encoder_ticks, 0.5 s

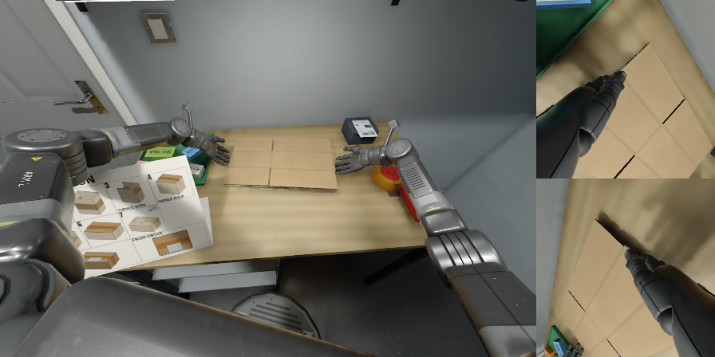R joints 50 18 -35 49 80 -60 79, 642 -84 116, 9 99 -14, 46 -17 -87, 30, tips 56 104 74, 27 143 97, 4 153 102, -17 145 97, -40 123 85. L joints 74 52 -102 66 135 -32 79, 602 280 106, 34 -91 -24, -32 -35 88, 30, tips 55 -104 74, 27 -144 97, 4 -154 101, -17 -144 99, -40 -123 85. Torso joints 378. Base. Head 14 52. Camera 68 19 643, 60 15 -79, 24 -97 0
2621,2248,1650,2602,2962,1360,2947,30,56,104,74,27,143,97,4,153,102,-17,145,97,-40,123,85,2891,2635,888,2798,3586,1680,2947,30,55,-104,74,27,-144,97,4,-154,101,-17,-144,99,-40,-123,85,378,0,0,2048,2204,2636

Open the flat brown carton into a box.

2617,2264,1632,2694,2918,1365,3030,29,56,104,74,27,143,97,5,153,102,-17,145,97,-40,122,85,3061,2591,732,2930,3401,1729,3112,30,55,-104,74,27,-143,96,4,-154,101,-17,-145,98,-40,-123,85,379,0,0,2048,2204,2635
